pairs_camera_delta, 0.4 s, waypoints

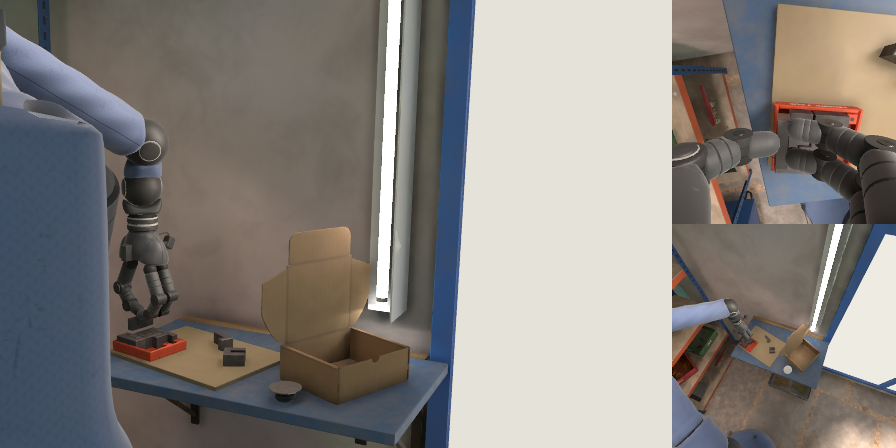R -391 186 1516, -3 98 17, 83 12 -55, 5, tips 0 -16 159, 15 12 161, -15 12 161. Base. Camera 516, 3 -99 -17

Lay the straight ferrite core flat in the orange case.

position x=-1 y=+2 z=+0 rotation rx=+0.0 ry=-0.1 rz=+0.0 grip=-5 thumb thumb_x=+0 thumb_y=+7 thumb_z=-5 index index_x=+0 index_y=-6 index_z=-4 middle middle_x=+0 middle_y=-6 middle_z=-3 | base forward=+0 left=+0 turn_left=+0.0
